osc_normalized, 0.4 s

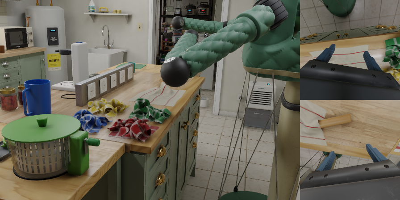R 630 -314 1132, -1 0 -100, 42 -91 0, 96. L 453 115 1068, 0 0 -100, 34 94 0, 88. Base. Camera 139 1725 1400, 30 -91 -28, -95 -32 2

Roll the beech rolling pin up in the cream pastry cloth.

[0.057, 0.117, -0.154, 0.001, -0.001, 0.386, -0.66, 0.082, 0.016, -0.100, 0.004, 0.004, -0.309, -0.49, 0.000, 0.000, 0.000]
